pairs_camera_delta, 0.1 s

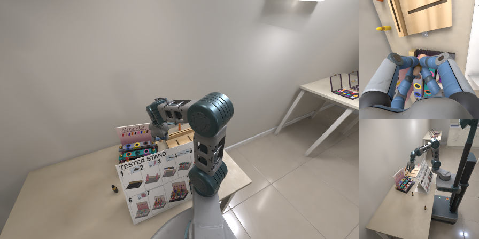R -117 102 790, -6 54 84, -55 68 -48, 11, tips 0 -14 157, 14 0 157, 0 16 157, -16 0 157. Base. Camera 757, 0 -78 -63

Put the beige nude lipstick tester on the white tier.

position x=-49 y=+23 z=-20 rotation rx=-1.1 ry=+0.2 rz=+0.1 grip=-11 thumb thumb_x=+0 thumb_y=+8 thumb_z=-3 index index_x=-11 index_y=+0 index_z=-6 middle middle_x=+0 middle_y=-12 middle_z=-6 ring ring_x=+11 ring_y=+0 ring_z=-5
